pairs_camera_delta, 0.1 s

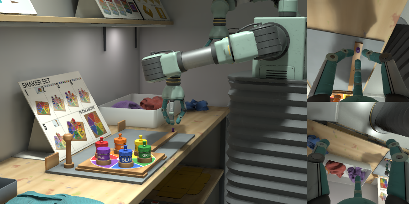R 303 -203 2089, 0 99 16, -50 14 -86, 142, tips 0 -82 147, 71 41 147, -71 41 147. L 81 78 1853, 0 99 16, 94 -6 34, 24, tips 0 20 147, 17 -10 147, -17 -10 146. Base. Camera 447, 0 -99 -16

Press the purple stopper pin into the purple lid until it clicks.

R: position x=+0 y=+0 z=+0 rotation rx=+0.0 ry=+0.0 rz=-0.1 | L: position x=+0 y=-1 z=+1 rotation rx=+0.3 ry=+0.1 rz=+0.0 grip=+1 thumb thumb_x=+0 thumb_y=+0 thumb_z=+0 index index_x=+0 index_y=+0 index_z=+0 middle middle_x=+0 middle_y=+0 middle_z=+0 | base forward=+0 left=+0 turn_left=+0.0
